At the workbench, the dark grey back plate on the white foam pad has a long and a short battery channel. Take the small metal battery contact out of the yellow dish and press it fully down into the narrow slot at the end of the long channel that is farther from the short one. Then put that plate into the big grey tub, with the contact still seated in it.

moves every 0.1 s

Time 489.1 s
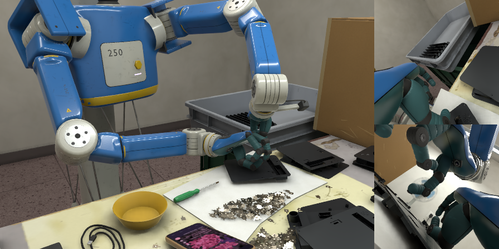C519 R544590435562549438540413471000t520539603i518562608m506534576e427577442 L548589466508599507511506401034t515490615i515416616m506466576e538503507

hold
hold
hold
hold
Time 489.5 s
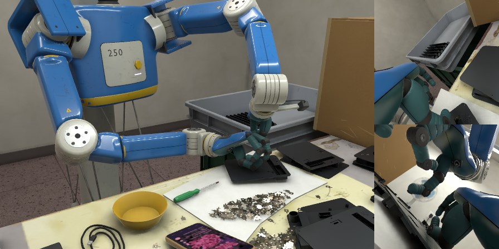C519 R544590435562549438540413471000t520539603i518562608m506534576e427577442 L548589466508599507511506401034t515490615i515416616m506466576e538503507

hold
hold
hold
hold
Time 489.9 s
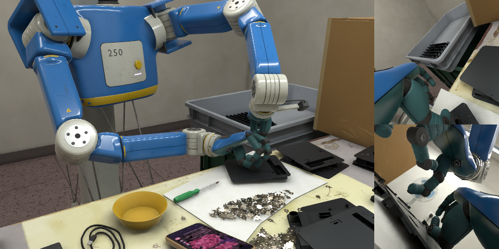C519 R544590435562549438540413471000t520539603i518562608m506534576e427577442 L548589466508599507511506401034t515490615i515416616m506466576e538503507

hold
hold
hold
hold
